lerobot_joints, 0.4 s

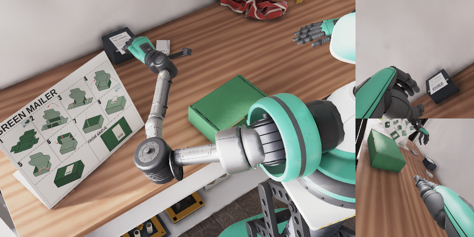R joints 55 72 -57 95 -59 59 117, 480 -266 976, 7 20 -98, 34 91 21, 28, tips 55 104 75, 26 142 99, 4 151 105, -18 147 96, -39 123 85. L joints 38 60 -38 100 5 -47 66, 638 379 1017, 55 16 -82, -79 -21 -58, 24, tips 15 -27 124, 21 -66 126, 4 -67 125, -13 -67 122, -27 -69 109. Torso joints 306. Base. Camera -367 581 1924, 59 -20 -78, -33 -94 -1
{"right_j1.pos": 54.8, "right_j2.pos": 71.9, "right_j3.pos": -56.6, "right_j4.pos": 95.1, "right_j5.pos": -58.8, "right_j6.pos": 58.5, "right_j7.pos": 117.2, "right_grip.pos": 29, "right_thumb_x.pos": 55.4, "right_thumb_y.pos": 103.6, "right_thumb_z.pos": 74.7, "right_index_x.pos": 26.4, "right_index_y.pos": 141.7, "right_index_z.pos": 99.4, "right_middle_x.pos": 4.2, "right_middle_y.pos": 151.0, "right_middle_z.pos": 105.3, "right_ring_x.pos": -17.8, "right_ring_y.pos": 146.8, "right_ring_z.pos": 95.6, "right_little_x.pos": -39.4, "right_little_y.pos": 122.9, "right_little_z.pos": 85.4, "left_j1.pos": 37.8, "left_j2.pos": 60.0, "left_j3.pos": -38.2, "left_j4.pos": 99.6, "left_j5.pos": 4.7, "left_j6.pos": -46.7, "left_j7.pos": 66.1, "left_grip.pos": 25, "left_thumb_x.pos": 15.2, "left_thumb_y.pos": -27.5, "left_thumb_z.pos": 124.0, "left_index_x.pos": 20.9, "left_index_y.pos": -66.1, "left_index_z.pos": 125.5, "left_middle_x.pos": 4.0, "left_middle_y.pos": -66.9, "left_middle_z.pos": 125.1, "left_ring_x.pos": -12.8, "left_ring_y.pos": -67.0, "left_ring_z.pos": 122.0, "left_little_x.pos": -27.3, "left_little_y.pos": -69.1, "left_little_z.pos": 108.9, "t1.pos": 305.7, "forward.pos": 0.0, "left.pos": 0.0, "turn_left.pos": 0.0}

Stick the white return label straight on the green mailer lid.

{"right_j1.pos": 54.6, "right_j2.pos": 72.4, "right_j3.pos": -56.6, "right_j4.pos": 95.7, "right_j5.pos": -58.6, "right_j6.pos": 58.2, "right_j7.pos": 117.2, "right_grip.pos": 29, "right_thumb_x.pos": 55.4, "right_thumb_y.pos": 103.8, "right_thumb_z.pos": 75.4, "right_index_x.pos": 26.6, "right_index_y.pos": 143.7, "right_index_z.pos": 96.2, "right_middle_x.pos": 4.9, "right_middle_y.pos": 153.3, "right_middle_z.pos": 102.0, "right_ring_x.pos": -17.7, "right_ring_y.pos": 147.1, "right_ring_z.pos": 95.7, "right_little_x.pos": -39.4, "right_little_y.pos": 122.9, "right_little_z.pos": 85.4, "left_j1.pos": 37.5, "left_j2.pos": 60.5, "left_j3.pos": -38.0, "left_j4.pos": 100.2, "left_j5.pos": 4.7, "left_j6.pos": -46.9, "left_j7.pos": 66.4, "left_grip.pos": 25, "left_thumb_x.pos": 15.4, "left_thumb_y.pos": -27.3, "left_thumb_z.pos": 124.0, "left_index_x.pos": 20.9, "left_index_y.pos": -66.3, "left_index_z.pos": 125.6, "left_middle_x.pos": 4.1, "left_middle_y.pos": -66.8, "left_middle_z.pos": 125.2, "left_ring_x.pos": -12.8, "left_ring_y.pos": -66.9, "left_ring_z.pos": 122.0, "left_little_x.pos": -27.3, "left_little_y.pos": -69.0, "left_little_z.pos": 108.9, "t1.pos": 305.8, "forward.pos": 50.5, "left.pos": 6.3, "turn_left.pos": -1.1}
